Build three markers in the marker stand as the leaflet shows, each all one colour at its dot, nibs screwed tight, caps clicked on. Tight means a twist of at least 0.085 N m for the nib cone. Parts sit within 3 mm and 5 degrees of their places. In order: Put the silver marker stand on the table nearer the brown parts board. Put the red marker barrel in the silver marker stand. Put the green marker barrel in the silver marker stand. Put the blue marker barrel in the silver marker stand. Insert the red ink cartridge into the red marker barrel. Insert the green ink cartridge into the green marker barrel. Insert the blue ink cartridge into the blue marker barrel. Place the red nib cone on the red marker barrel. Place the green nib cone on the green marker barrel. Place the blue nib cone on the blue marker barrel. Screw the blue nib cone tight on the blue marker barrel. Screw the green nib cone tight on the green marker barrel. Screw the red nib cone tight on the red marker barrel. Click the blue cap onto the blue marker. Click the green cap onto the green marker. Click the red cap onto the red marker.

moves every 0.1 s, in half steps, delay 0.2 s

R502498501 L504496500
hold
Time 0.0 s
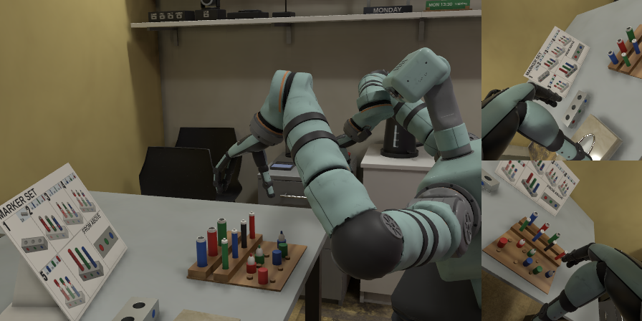C514 R555589562500600500413500549080t513490603i518589604m503589605e599540622 L500569477500600500587500451080t513510603i518411604m503410605e540568407

Ri501500500
R504496500m501500500
Ri502500500m502500500
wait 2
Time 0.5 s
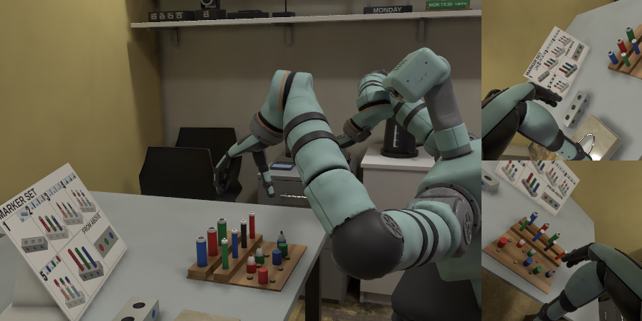C514 R555589562500600500413500549080t513490603i519589604m504589605e599539622 L501569477500600500587500451080t513510603i518411604m503410605e540568407

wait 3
R504490500e505490498 L504490500
R505476498501500503500e517464493 L507474499501500503500e508474498
R507458499e527442488 L509456496e515450493
R508446498e532434488 L509446496e521432491
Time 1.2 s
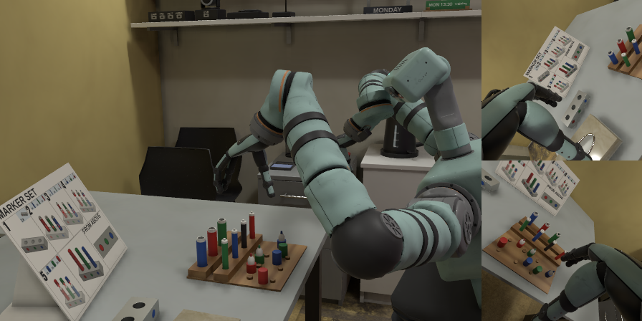C514 R555587562500600500413500549080t513490603i520589604m505589605e601535621 L500568477500600500587500451080t513510603i518411604m503410605e541565407

R505442498e530434487 L507442499e521426495
R502450501e524446490 L504450502e518432496
R498458504e518454492 L499458502e519438494
R498464504e515456493 L499462502e519440494
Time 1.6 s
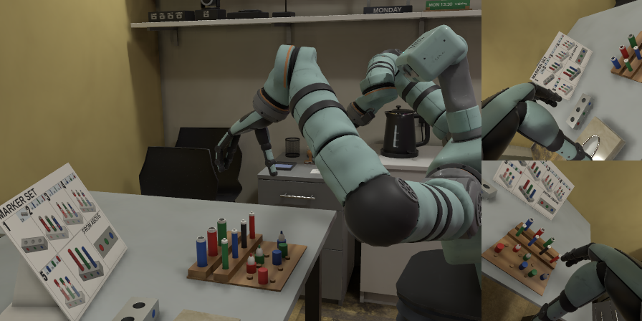C514 R556576562499600501413499549080t513490603i520589604m505589605e607521618 L502556476499600500587501451080t513510603i518411604m503410605e545550406

R501466503e514456492 L501464503e516442495
R504468502e513456493 L502466501500500500500e516440495
R502476501500500500500e508462493 L502476501e516444495
R501492503498500499500e504482497 L501492503500500500500
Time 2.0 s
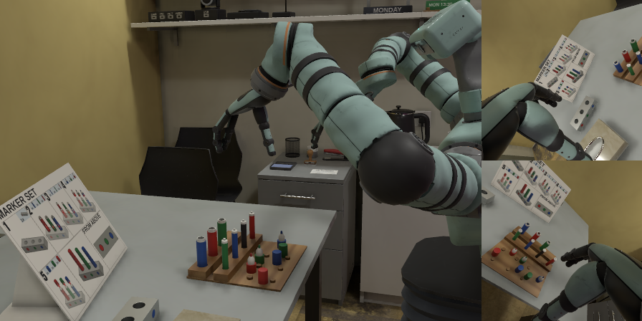C514 R555568562499600500413499549080t513490603i520589604m505589605e611510616 L501548477500600500587501451080t513510603i518411604m503410605e549536404

hold
hold
hold
hold
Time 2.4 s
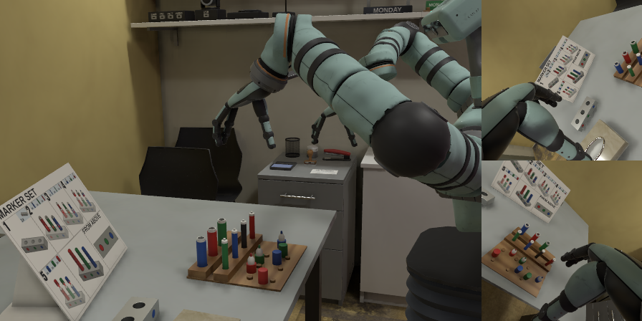C514 R555567562500600500413500549080t513490603i520589604m505589605e611508616 L501547477500600500587500451080t513510603i518411604m503410605e551533404

R505494498
B505504505
B515511515
B525518525
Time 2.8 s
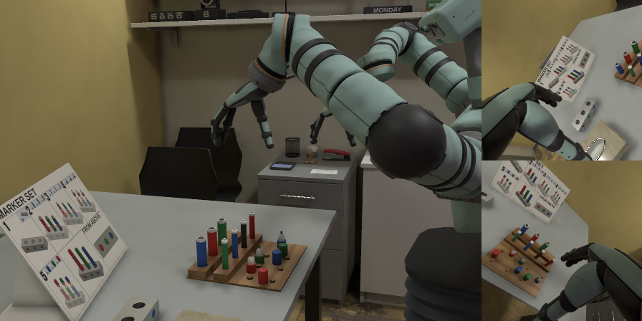C514 R555566562500600500413500549080t513490603i520589604m505589605e610508615 L501547476500600500587500451080t513510603i518411604m503410605e550533403

B533524533
L487504495 B540530540
B546534545
B548537548
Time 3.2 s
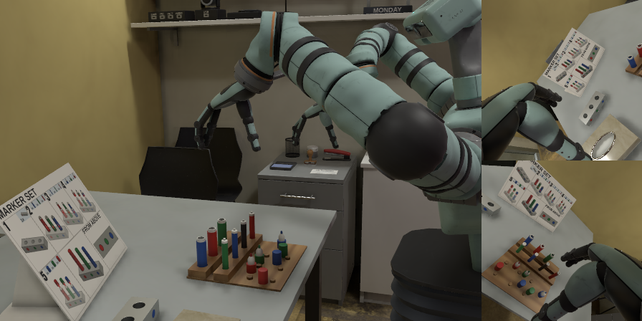C514 R535566553500600499409500541080t513490603i520589604m505589605e581508609 L489547463500600500591500459080t513510603i518411604m503410605e543533393

B548537550
B547536548
B544533544
B537528537
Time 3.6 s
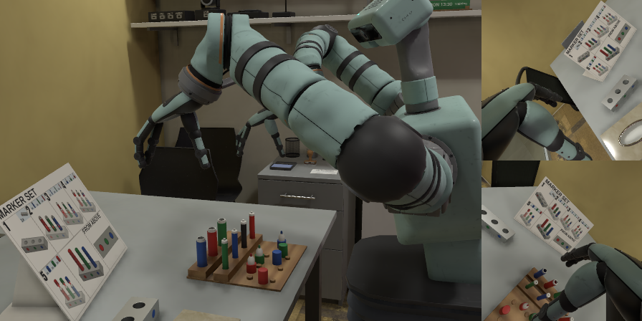C514 R502566532500600500404500527080t513490603i520589604m505589605e540508595 L469547436500600500596500473080t513510603i518411604m503410605e534533375

B530522530
B521515521
B511508510
hold
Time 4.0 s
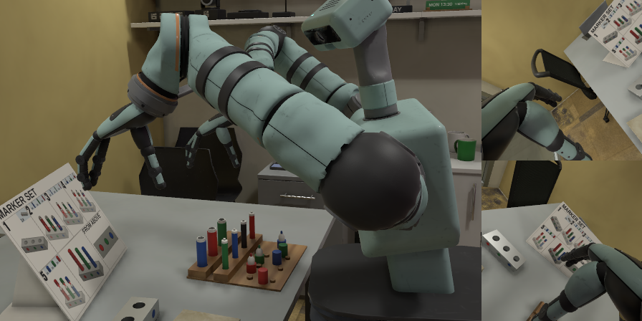C514 R480566514500600500401500517080t513490603i520589604m505589605e515507583 L458547415500600500599500484080t513510603i518411604m503410605e530533363

hold
hold
hold
hold
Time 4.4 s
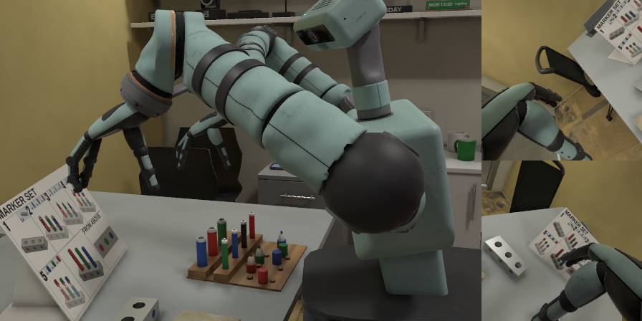C514 R480566513500600500401500516080t513490603i520589604m505589605e514508582 L459546414499600500599501485080t513510603i518411604m503410605e530533363

hold
hold
hold
R504498502 L505496503
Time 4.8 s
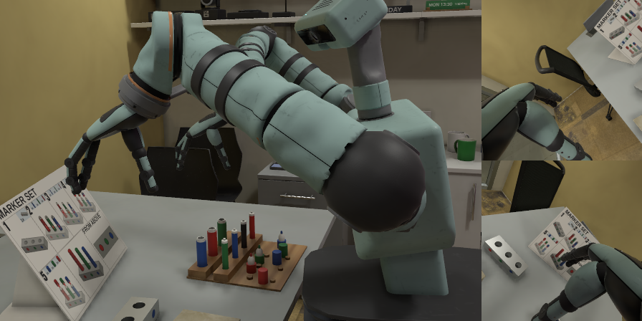C514 R479566512500600500401500516080t513490603i520589604m505589605e514508582 L457547413500600500599500485080t513510603i518411604m503410605e530533363

R489506494498500499500
R460524481496502498500
R426552464495504497500
R398586453496506495500
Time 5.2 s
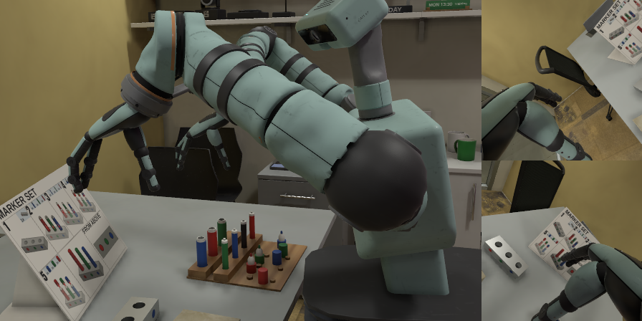C514 R477568511501600499401501516080t513490603i520589604m505589605e511510580 L458547414500600500599500485080t513510603i518411604m503410605e530533363

R384620450496508498500
R387648452497508501500
R404662454500504504500
R428658461502500508500
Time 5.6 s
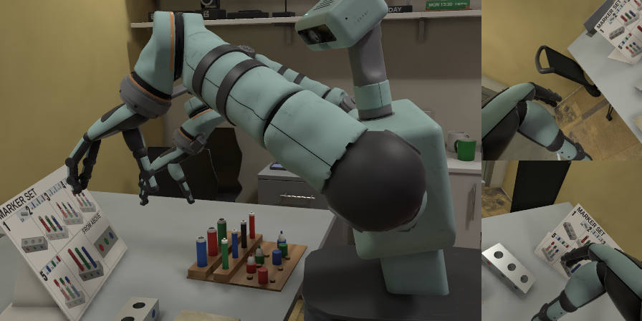C514 R453590501505600497402505521080t513490603i520589604m505589605e495528564 L458547413500600500599500485080t513510603i518411604m503410605e530533363

R452638467504498509500
R474604477502496508500
R489562487501496507500
R498524495
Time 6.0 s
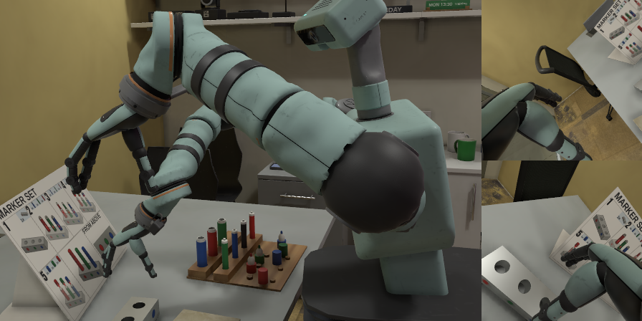C514 R439620493503600500402503522080t513490603i520589604m505589605e489546552 L458547413500600500599500485080t513510603i518411604m503410605e530533363

hold
hold
R501498503
L504496502
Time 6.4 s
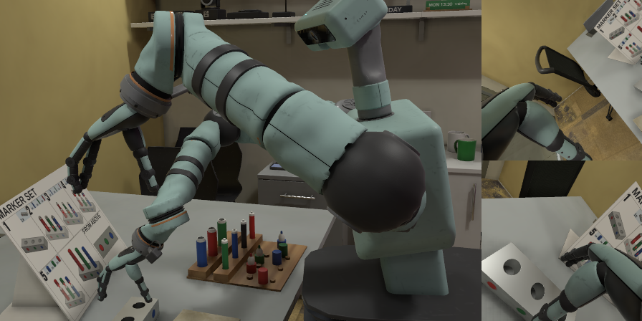C514 R438629491500600500402500520080t513490603i520589604m505589605e489552548 L458547413500600500599500485080t513510603i518411604m503410605e530533363

L500486509497500505500
L493466530492500514500
L487450552488502523500
L490454556488504523500e502438533
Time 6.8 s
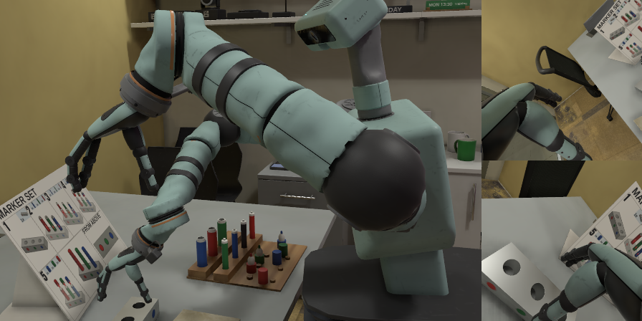C514 R437629491500600500402500520080t513490603i520589604m505589605e489552548 L457545415497600498599503485080t513510603i518411604m503410605e530528365

L496472537494502515500
L500490513
hold
R503496499 L503498499500502500500
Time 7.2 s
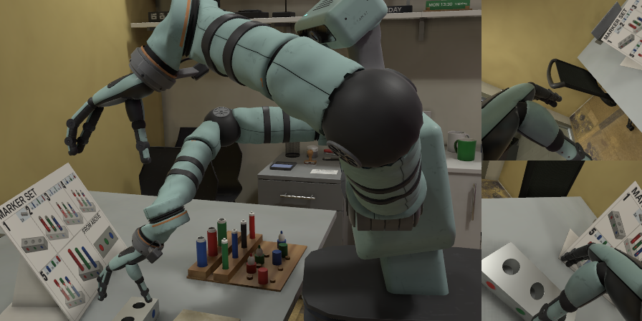C514 R437629491500600500402500520080t513490603i520589604m505589605e489553548 L454538424484598491597515483080t513510603i518411604m503410605e531519369

hold
R503510504
R505536503
R506550501
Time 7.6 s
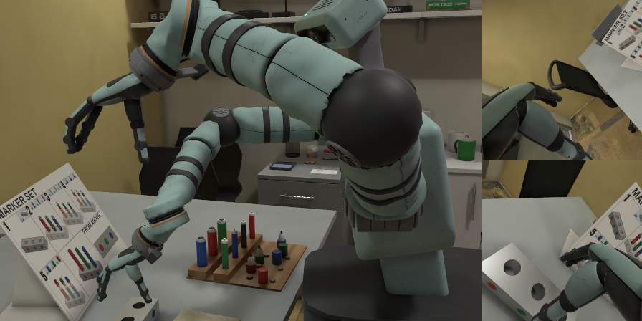C514 R437629491500600500402500520080t513490603i520589604m505589605e489553548 L454538424484598492597515482080t513510603i518411604m503410605e531519369

R504554500
R504552500
R504546500
R503530504
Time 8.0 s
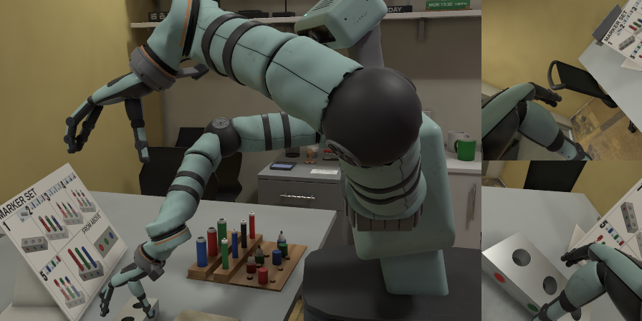C514 R438641491500600500402500520080t513490603i520589604m505589605e489562546 L454538424484598492597515482080t513510603i518411604m503410605e531520369

R502512501 L504496502
R502500501
hold
hold
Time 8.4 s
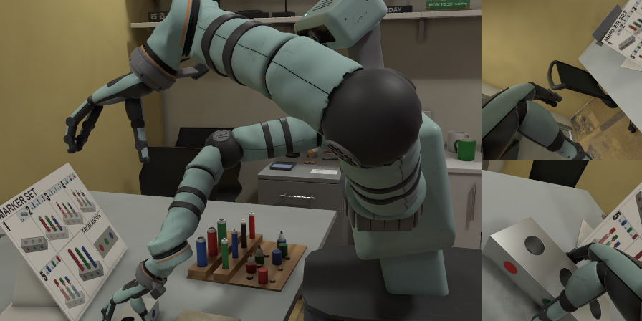C514 R438647491500600500402500520080t513490603i520589604m505589605e490565545 L454538424484598492597515482080t513510603i518411604m503410605e531519369

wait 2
R503494504
hold
R504494502
hold
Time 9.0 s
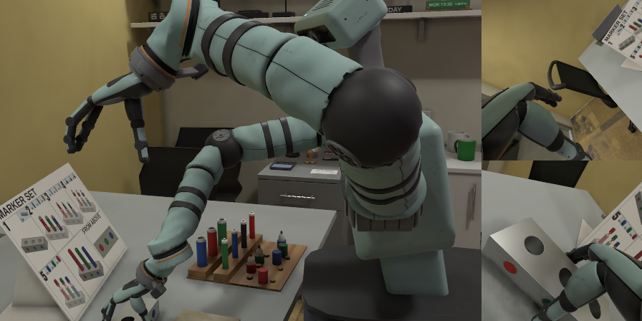C514 R438647491500600500402500520080t513490603i520589604m505589605e490565545 L454538424484598492597515482080t513510603i518411604m503410605e531519369

hold
Rt500502501i500495501m500497500
Rt500504501i500492501m500495500
Rt500505501m500495500
Rt500505501i500495500m500495500
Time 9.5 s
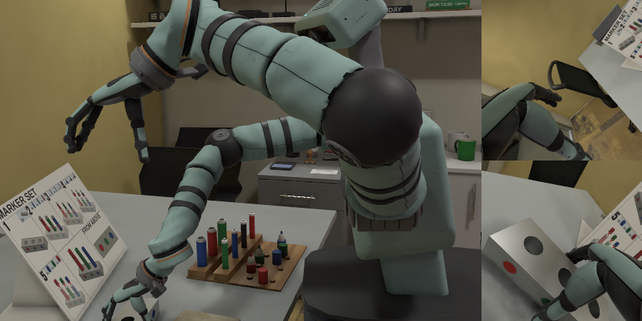C514 R438647491500600500402500520080t513491604i520584605m505587605e490565545 L454538424484598492597515482080t513510603i518411604m503410605e531519369

Ri500495500m500495500
Rt500498500i500495500m500495500
Ri500498500m500495500
Ri500501500m500495500
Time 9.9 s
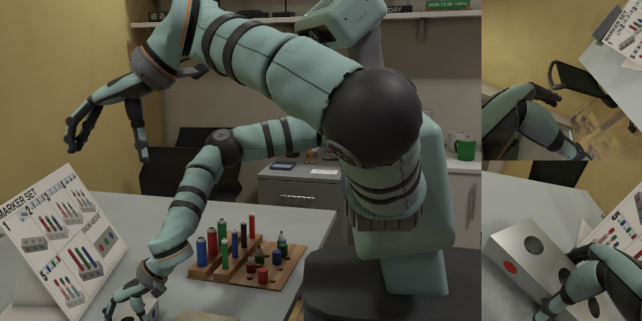C514 R438646491500600500402500520073t513494604i520578605m505581605e490565545 L454538424484598492597515482080t513510603i518411604m503410605e531519369

Rm500495500
Rm500499500
R502494501t500515503i500492501m500493500
Rt501532502i499484500m500486498
Rt502544499i499478499m500480497
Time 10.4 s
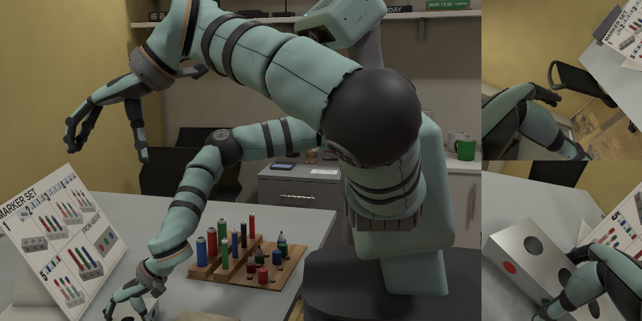C514 R438647491500600500402500520074t513492604i520579605m505578605e490565545 L454538424484598492597515482080t513510603i518411604m503410605e531520369

Rm500481496
R504494502t501534496i499477497m499478495
R504486502
R502476501
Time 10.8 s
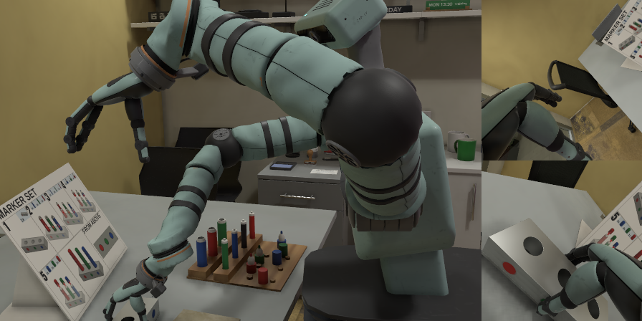C514 R438646491500600500402500520059t513505606i520576606m505576605e490564545 L454538424484598492597515482080t513510603i518411604m503410605e531520369

R502466501
R504462500e498470499
R504466502e498476495
Re499492497
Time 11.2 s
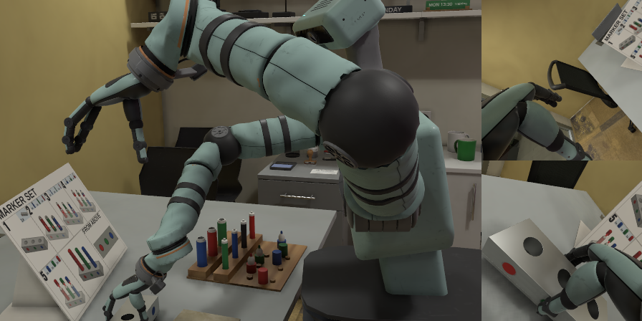C514 R438643491500600500402500520058t513504606i520575605m505575605e489560546 L453538424484598492597514482080t513510603i518411604m503410605e531520369

hold
hold
R504462502
R504432500499496502500
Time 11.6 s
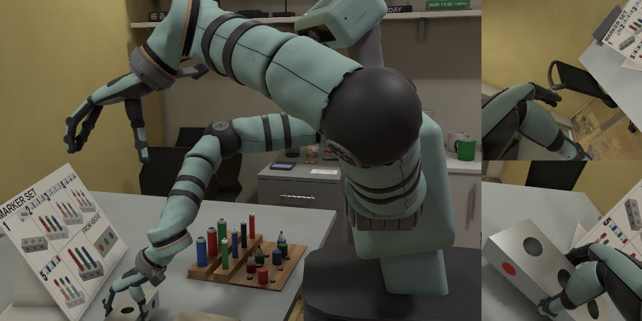C514 R438641491500600500402500520058t513504606i520575605m505575605e489559546 L454538424484598492597515482080t513510603i518411604m503410605e531519369

R507410495500490500500
R512400491500486500500
R519398481500482500500
R526406473500478500500
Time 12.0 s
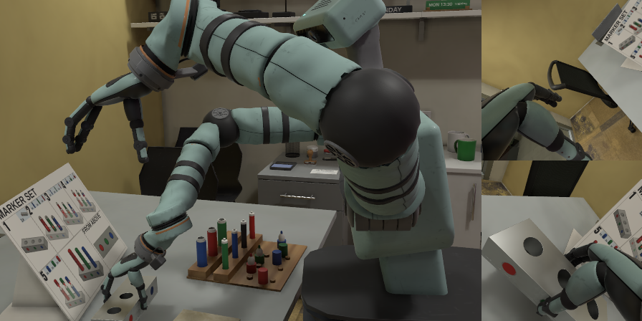C514 R439627490500600500401500515058t513504606i520575605m505575605e489547549 L454538424484598492597515482080t513510603i518411604m503410605e531519369

R533430465500480500500
R533458465500486500500
R521478478500492500500
hold
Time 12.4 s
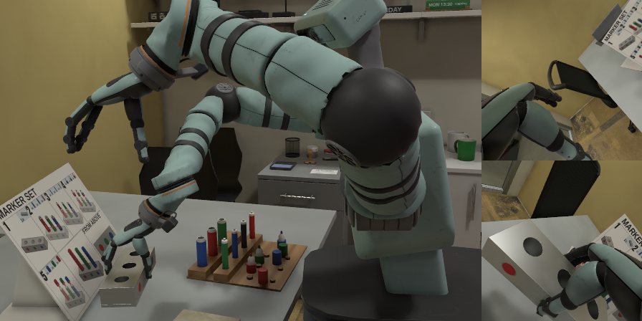C514 R444612484500600500400500501058t512504606i520575605m505575605e490537549 L454538424484598492597515482080t513510603i518411604m503410605e531519369

hold
hold
R504490502
hold
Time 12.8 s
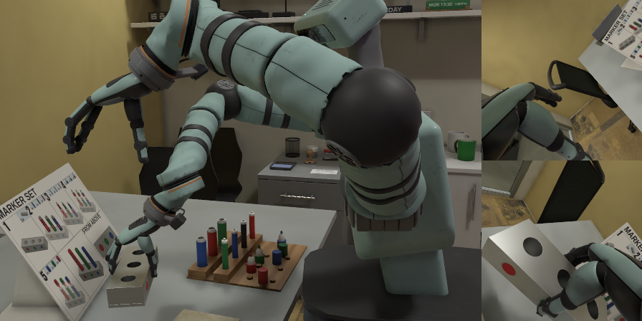C514 R446611482500600500400500499058t512504606i520575605m505575605e491537548 L454538424484598492597514482080t513510603i518411604m503410605e531519369

R504490500
R504490500
hold
hold
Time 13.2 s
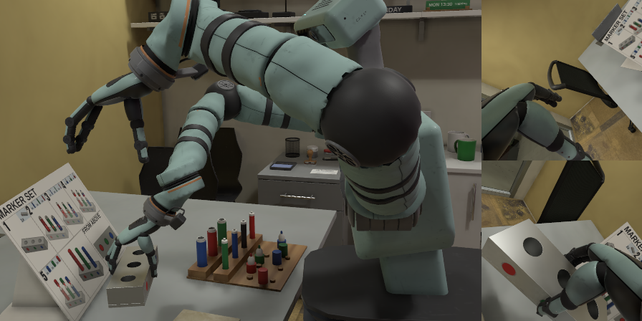C514 R446611481500600500400500499058t512504606i520575605m505575605e491537548 L454538424484598492597515482080t513510603i518411604m503410605e531519369

hold
B500496499
B499489496
B498482493
B497475491
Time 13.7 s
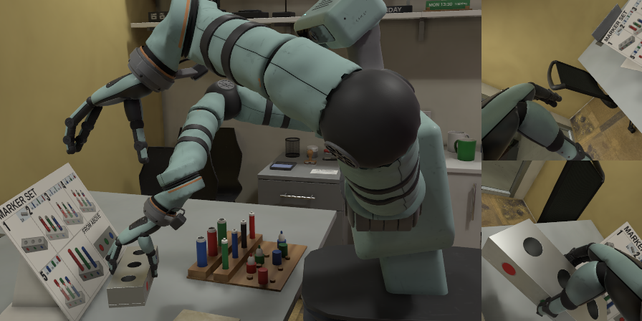C514 R446611483500600500400500499058t513504606i520575605m505575605e491537551 L454538425484598492597515481080t513510603i518411604m503410605e531519372

B496467488
B495460485
R505490503 B494455484
B494449482
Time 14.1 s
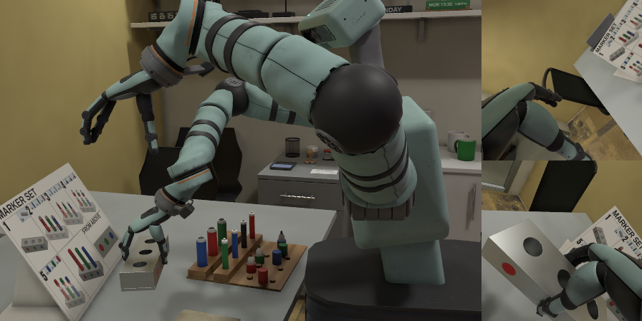C514 R450611503500600500400500503058t512504606i520575605m505575605e498537568 L456538445483598493596515478080t513510603i518411604m503410605e531519387

B493444479
B492440478
B492437477
B492434476
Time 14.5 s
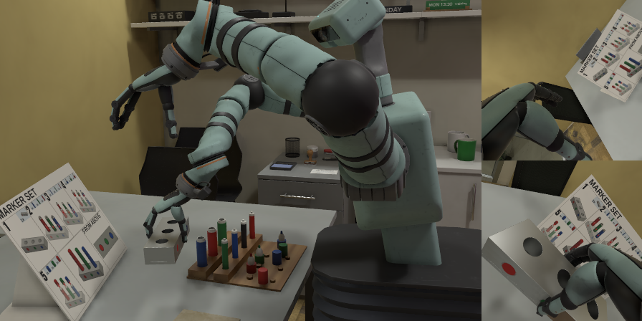C514 R459611534500600500400500509058t512504606i520575605m505575605e510537596 L460538476483598494595514472080t513510603i518411604m503410605e532519414

B491432475
B491432475
B491432475
B491432475
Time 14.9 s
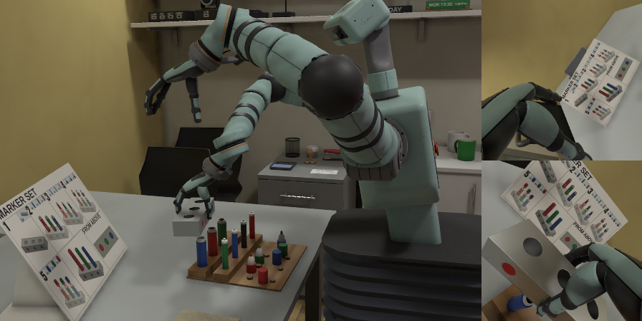C514 R472611572500600500401500517058t512504606i520575605m505575605e528537630 L469538514483598495592514465080t513510603i518411604m503410605e535519447

Ri497478498m501480496 B491434476
B492436477
B492439478
B493444480
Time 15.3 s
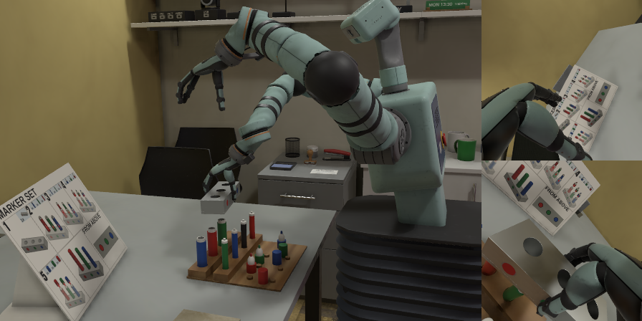C514 R488611609500600500403500524058t512504606i519575605m506575605e547537662 L480538551482598496589515458080t513510603i518411604m503410605e541520478

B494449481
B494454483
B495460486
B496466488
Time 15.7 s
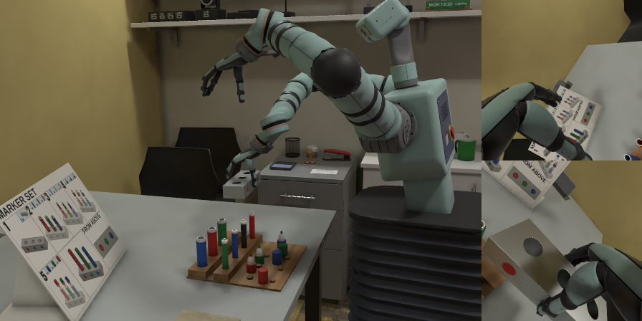C514 R502611637500600500405500530058t512504606i519575605m506575606e565537686 L491538579482598497587514452080t513510603i518411604m503410605e547520503

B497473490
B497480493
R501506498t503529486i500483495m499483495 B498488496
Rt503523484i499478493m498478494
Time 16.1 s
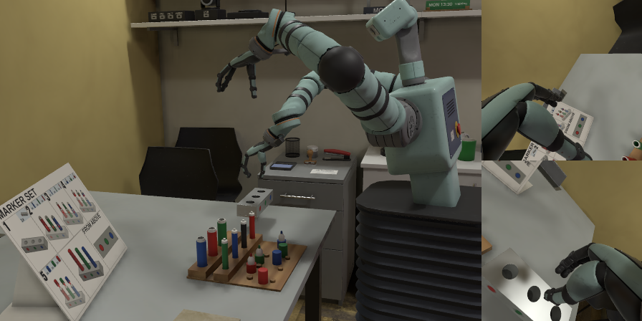C514 R510610651499600500405499533010t513533604i517555604m506557602e575537698 L498538594482598498585515450080t513510603i518411604m503410605e552519516

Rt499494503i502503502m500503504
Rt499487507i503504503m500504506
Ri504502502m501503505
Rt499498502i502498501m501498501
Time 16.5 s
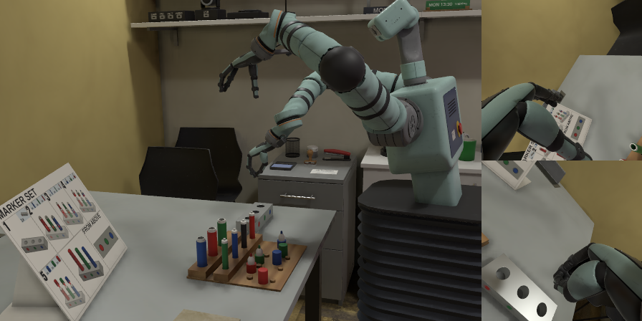C514 R511611652500600500406500533001t513537602i518551604m505550604e575537699 L498538595482598498585514450080t513510603i518411604m503410605e552519517

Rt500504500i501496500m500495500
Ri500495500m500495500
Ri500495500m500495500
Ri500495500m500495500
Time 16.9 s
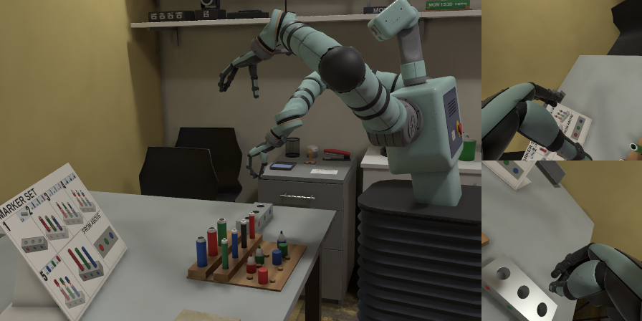C514 R511611652500600500406500533000t513535604i520549605m505547605e575537699 L499538595482598498585515450080t513510603i518411604m503410605e552519517

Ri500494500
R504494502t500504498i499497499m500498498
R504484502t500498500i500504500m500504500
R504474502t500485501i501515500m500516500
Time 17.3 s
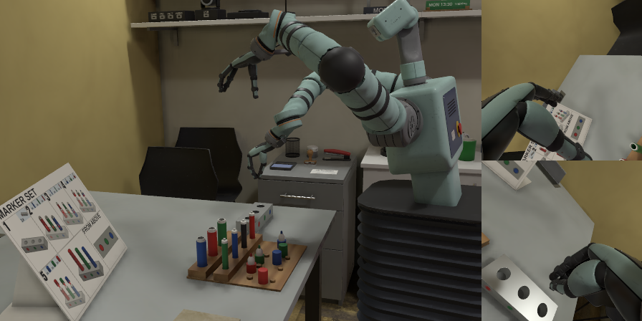C514 R511611652500600500406500533000t513536604i521544606m505543606e575537699 L498538595482598498585515450080t513510603i518411604m503410605e552519517

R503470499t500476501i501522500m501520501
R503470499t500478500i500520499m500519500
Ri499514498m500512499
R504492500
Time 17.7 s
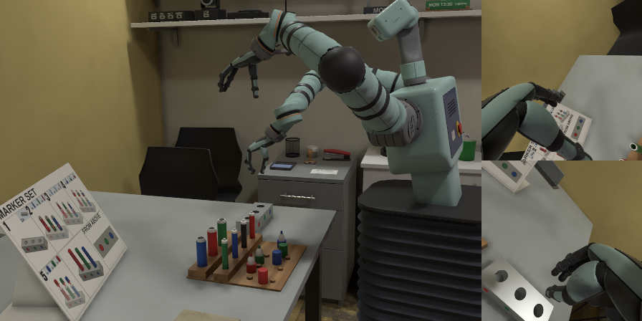C514 R511605652500600500406500533031t513517605i521561606m506561606e576534700 L498538595482598498585515450080t513510603i518411604m503410605e552519517

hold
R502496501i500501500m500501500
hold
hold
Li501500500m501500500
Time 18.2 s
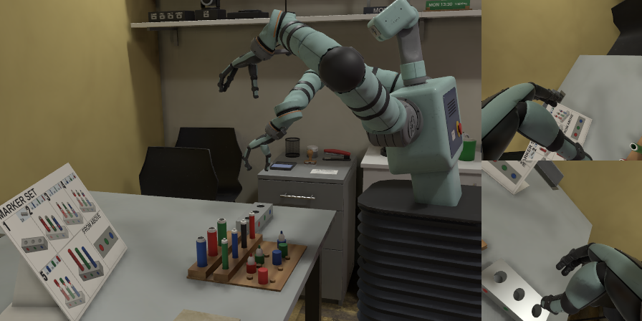C514 R511605652500600500406500533044t513511604i520568605m506567605e576533700 L498538595482598498585515450080t513510603i518411604m504410605e552519517

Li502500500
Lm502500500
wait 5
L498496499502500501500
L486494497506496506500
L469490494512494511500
